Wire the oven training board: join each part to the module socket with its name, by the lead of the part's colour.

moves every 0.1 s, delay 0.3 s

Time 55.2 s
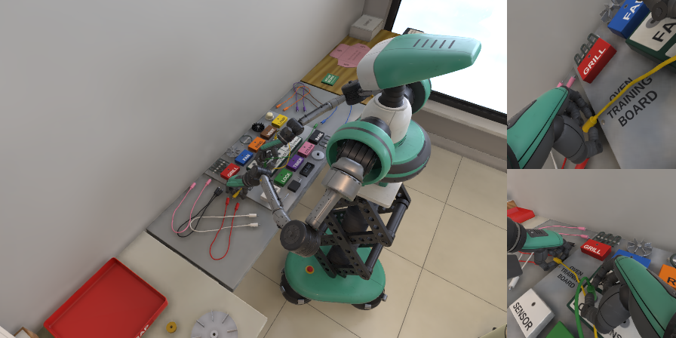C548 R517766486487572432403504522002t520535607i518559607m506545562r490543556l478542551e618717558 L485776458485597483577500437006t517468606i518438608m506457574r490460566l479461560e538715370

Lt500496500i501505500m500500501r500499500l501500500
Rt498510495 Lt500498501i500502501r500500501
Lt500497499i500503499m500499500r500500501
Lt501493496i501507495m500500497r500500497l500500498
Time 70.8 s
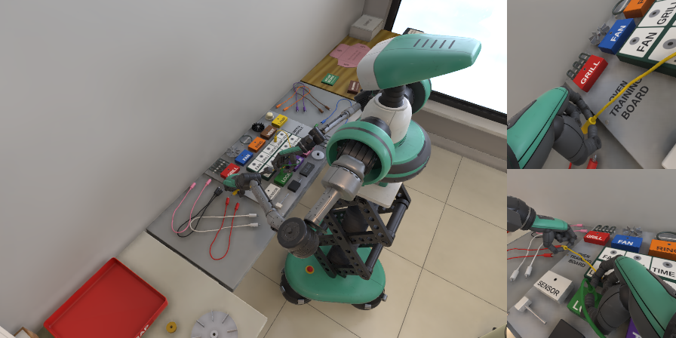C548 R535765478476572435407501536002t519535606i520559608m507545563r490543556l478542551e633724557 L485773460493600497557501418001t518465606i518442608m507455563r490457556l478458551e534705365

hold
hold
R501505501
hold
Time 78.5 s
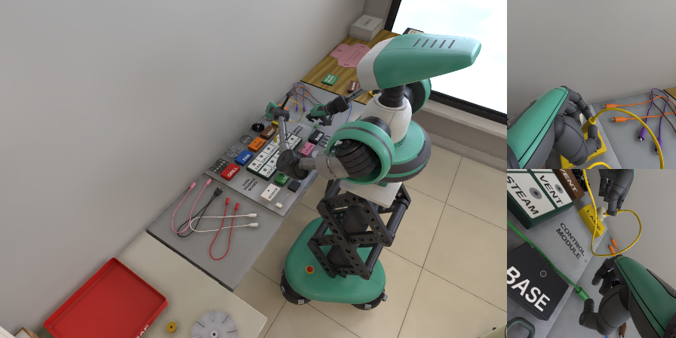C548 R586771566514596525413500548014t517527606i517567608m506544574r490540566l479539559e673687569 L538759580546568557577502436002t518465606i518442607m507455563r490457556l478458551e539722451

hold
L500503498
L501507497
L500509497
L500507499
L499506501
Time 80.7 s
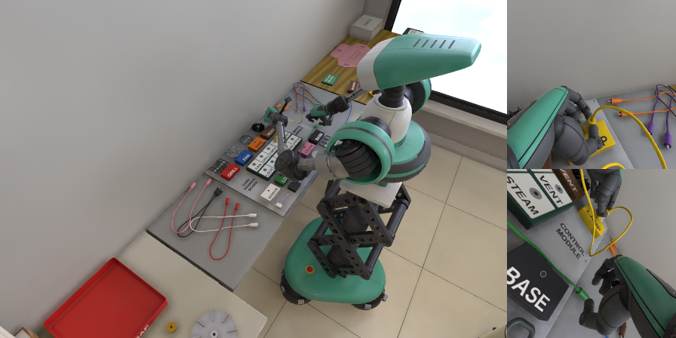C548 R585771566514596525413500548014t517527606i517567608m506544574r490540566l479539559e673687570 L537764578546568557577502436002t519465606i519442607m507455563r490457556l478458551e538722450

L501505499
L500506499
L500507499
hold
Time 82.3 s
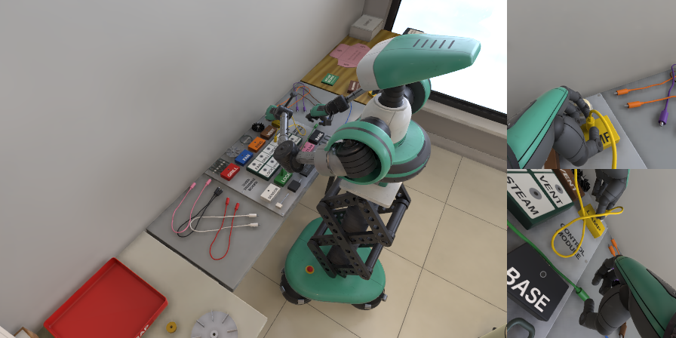C548 R585771566514596525413500548014t517527606i517567608m506544574r490540566l479539559e673687570 L536765578530587539577501437007t519469608i518439607m507455563r490457556l478458551e536712459

L500487501489500508500m500500505e507482516
L501495500492500505500m500500504r500500502
Lm500500503r500500502l500500502
Lr500500502
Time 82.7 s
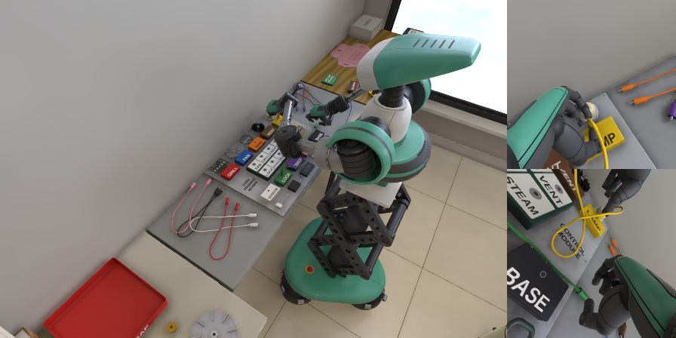C548 R585770566514596525413500548014t517527606i517567608m506544574r490540566l479539559e673687570 L536760577518596523577501437007t518469607i518437607m507456569r490459560l478460553e537703465

Lm499500502r500500502l500500502
Lr500500502
Lm500500501r500500502l500500502
L500499500498500502500t500499499r500501503
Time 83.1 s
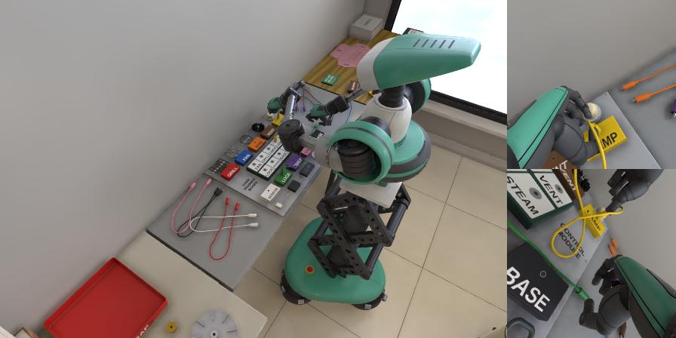C548 R585771566514596525412500548014t517527606i517567608m506544574r490540566l479539559e673687570 L536759577514598516577500437008t518469607i518437607m506457574r490459563l478461558e539701468

L501499499494500505500t500496498i500503499m500500499r500500501
L502499500492500506500t500498500i500502500m500500501r500500501
L502500501491501507500t500496501i501504501m500500501
L501502501493500506500i501504501
L501504500i500504500
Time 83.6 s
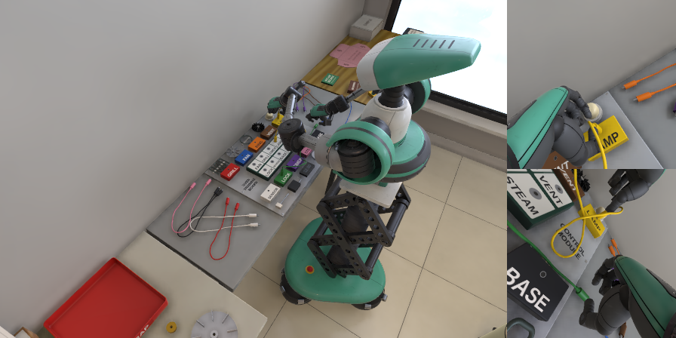C548 R585771566514596525413500548014t517527606i517567608m506544574r490540566l479539559e673687570 L536759577511599513578500437006t518468606i518437607m506457574r490460566l478461559e540700470

L500505499499500501500t500501499i500502499
L498505498t500497497i500505497m500500498r500500498l501500499
L499505499t500501500i500501500m500500499r500500501l501500500
L499506499t500498499i500503499m500500499r500500499
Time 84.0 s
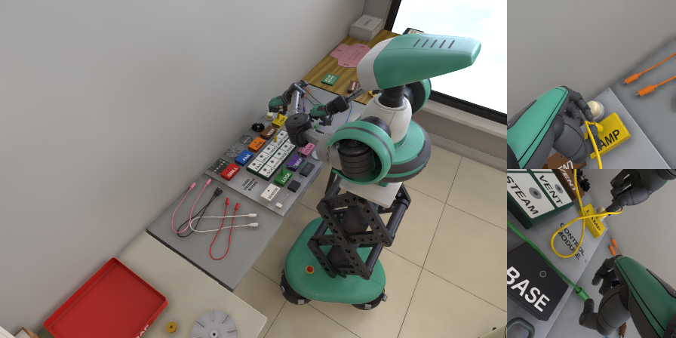C548 R585771567514596525413500548014t517527606i517567608m506544574r490540566l479539559e673687570 L536760577503600504577500437000t518464607i519442608m506457575r490460566l478461559e546698474

L500508499t501495498i501506498m500500497r500500497l500500497
L500510499t501494498i501507497l500500497
L500510499i501506498m500500497r500500497
Lm500500497r500500497l501499498
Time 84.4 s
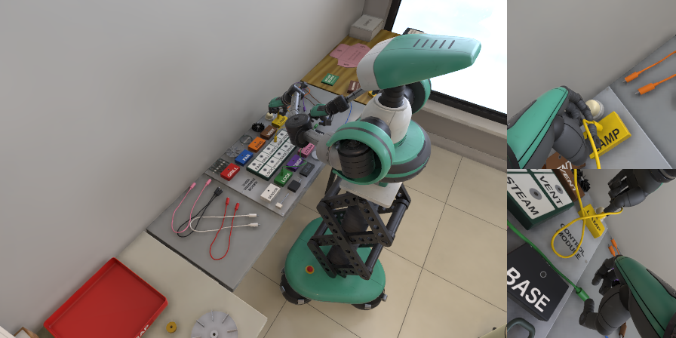C548 R585770566514596525412500548014t517527606i517567608m506544574r490540566l479539559e673687570 L536761577503600504577500436000t518464605i519444606m506457573r490460566l479461559e546699474

Lm500500497l501499498
L500506499t501495499m500500497r500500497l500499498
Lm500500497l500500498
Li501505499m500500497r500499497l500500498
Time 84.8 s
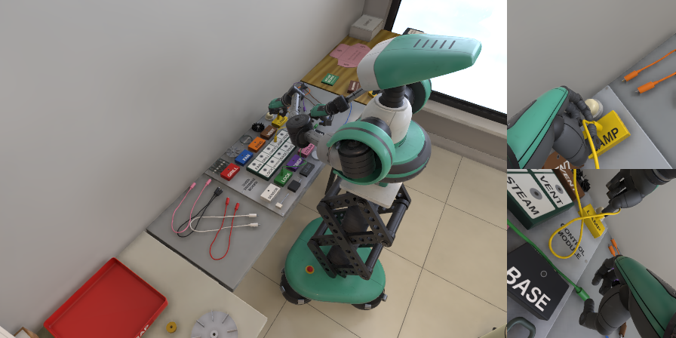C548 R585771566514596525412500548014t517527606i517567608m506544574r490540566l479539559e673687570 L536763576503600504577501436000t518464604i519445606m507457569r490460561l479460555e547699474

R499505501501500499500 Lm500500497l500499498
R499510501 Lt501496499m500499498
R499515501 Lr499499499l500499499
R500516501 Li500504499m500499499
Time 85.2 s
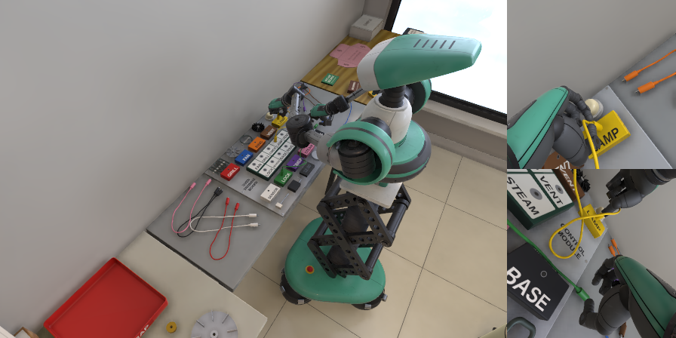C548 R585771566514596525413500548014t517527606i517567608m506544574r490540566l479539559e673688570 L536763576503600504577501436000t518464604i519445606m507457565r491459558l479460553e547699474

R500514501 Lr499499499
R500509501 Lr500498499
R499504501
hold
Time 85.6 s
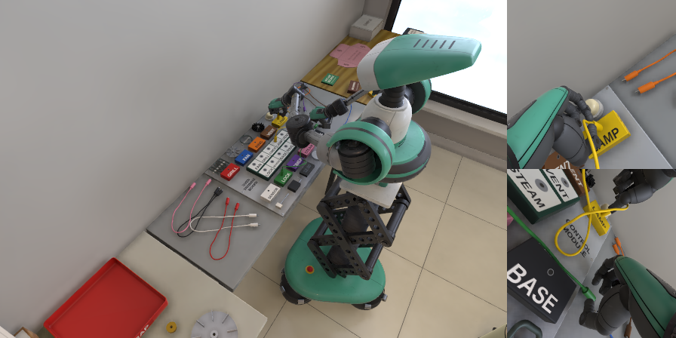C548 R585775566515595526412500548014t517527606i517567608m506544574r490540566l479539559e671691570 L536763576503600504577501436000t518464604i519445606m507456563r490458556l478458551e547699474

hold
hold
hold
hold
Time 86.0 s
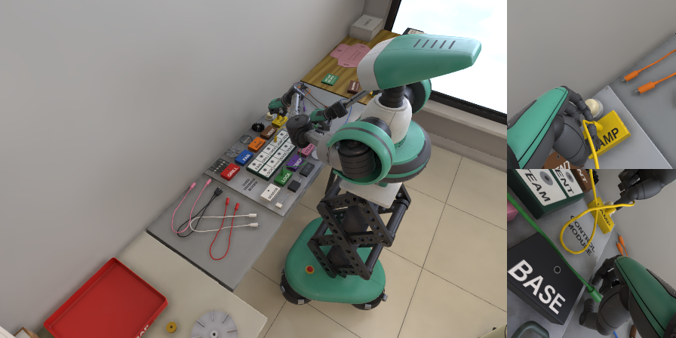C548 R585778567515595526413500548014t517527606i517567608m506544574r490540566l479539559e671692569 L536763576503600504577501436000t518464604i519445606m507455563r490457556l478458551e547699474

R499500501
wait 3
Rt500505500i500495500
R500501501
Ri500495500
hold
Rt500501500
hold
Rt501500499i501496498m500500499
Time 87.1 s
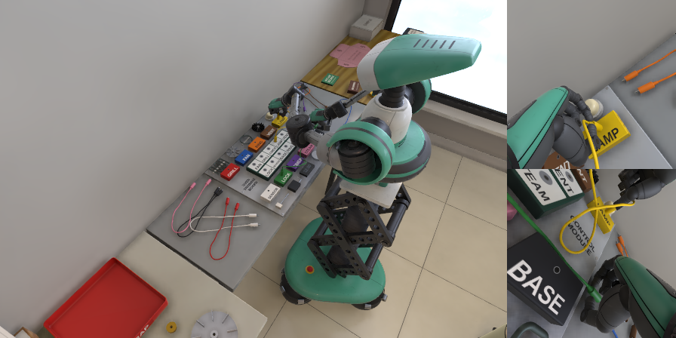C548 R585778567515595526413500548006t517532606i518562608m506544574r490540566l479539559e671692569 L536763576503600504577501436000t518464604i519445606m507455563r490457556l478458551e547699474

Rt501500500i500499499m500500501
Rt500503500i501495500m500500501
Rt499504501
Rt500501500i500498500
Rt500503498i500497498m500500499
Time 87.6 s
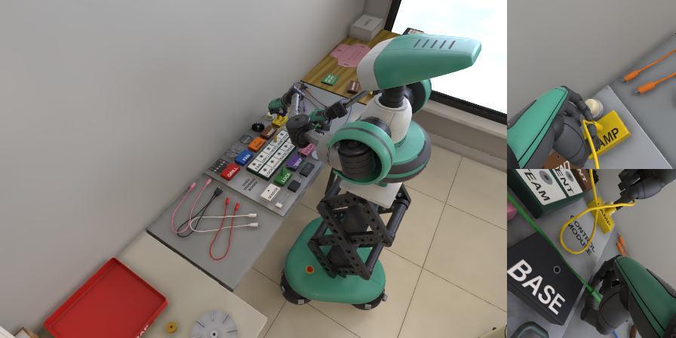C548 R585778567515595526413500548004t518532606i518560607m506543574r490540566l479539559e671692569 L536763576503600504577501436000t518464604i519445606m507455563r490457556l478458551e547699474

Rt501507495i501493495m500500497r500500497l500500498
Rt501511494i502491494l501500497
Rm500500497r500500497
Rt501510496i502490495m500500497r500500497l501501497
